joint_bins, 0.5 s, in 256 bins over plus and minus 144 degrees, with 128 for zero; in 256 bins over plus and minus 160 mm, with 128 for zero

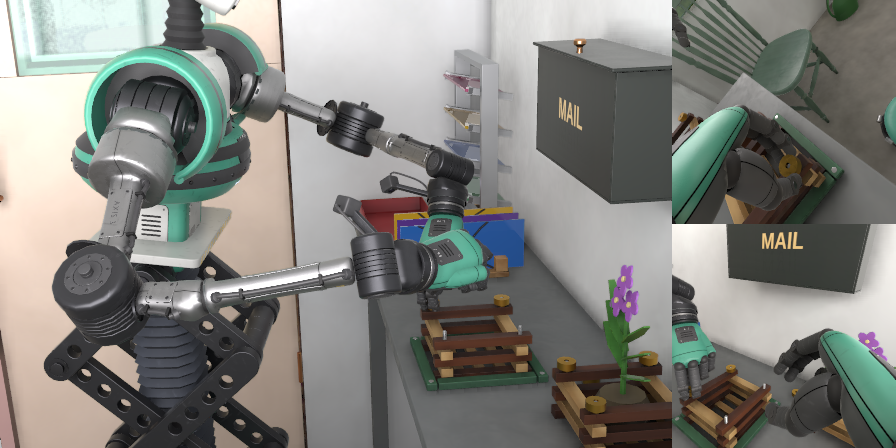R joints -6 54 18 104 118 -59 -30, 454 -297 212, 7 70 -71, 84 34 43, 32, tips 15 23 125, 24 71 126, 6 70 125, -10 40 66, -22 39 59. L joints 69 23 -78 89 89 -62 -46, 432 -66 89, 0 1 -100, 21 98 1, 18, tips 16 -29 124, 24 -61 125, 6 -62 126, -10 -41 58, -21 -40 52. Torso joints 248. Base. Camera 402 -1432 641, -8 95 -29, 100 8 -4

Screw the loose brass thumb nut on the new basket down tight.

128 128 128 128 128 128 128 86 128 128 128 128 128 128 128 128 128 128 128 128 128 128 128 131 116 128 109 136 108 93 9 128 133 129 129 125 129 128 125 129 128 128 128 128 127 127 128 128 128 128
